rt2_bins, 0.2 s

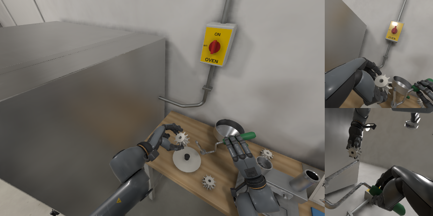R 510 -170 228, 93 35 15, -30 42 86, 19, tips 17 25 124, 25 60 124, 6 60 125, -14 60 121. L 466 25 245, 36 -80 -49, -93 -27 -24, 43, tips 17 -16 123, 27 -80 125, 6 -70 124, -14 -43 56. Base. Camera 134 18 669, 75 16 -64, 21 -98 0

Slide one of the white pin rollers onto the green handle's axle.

0 128 128 128 128 128 128 243 128 128 128 128 128 128 128 128 128 128 128 128 127 127 131 127 126 126 180 128 128 128 128 128 128 128 128 128 128 128 128 128 128 128
